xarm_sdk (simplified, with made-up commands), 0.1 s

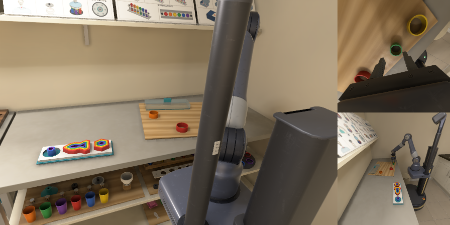R 407 -239 66, 1 1 -100, -71 -70 -1, 52. Base. Camera -360 388 558, 82 -37 -44, -38 -92 7
arm.set_servo_cartesian([407.4, -239.0, 66.4, -179.5, -0.1, -45.2])
arm.set_gripper_position(398)
base.move(0.0, 0.0, 0.0)

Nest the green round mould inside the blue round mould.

arm.set_servo_cartesian([408.8, -254.5, 58.9, -179.7, -0.5, -46.7])
base.move(0.0, -0.1, 0.0)
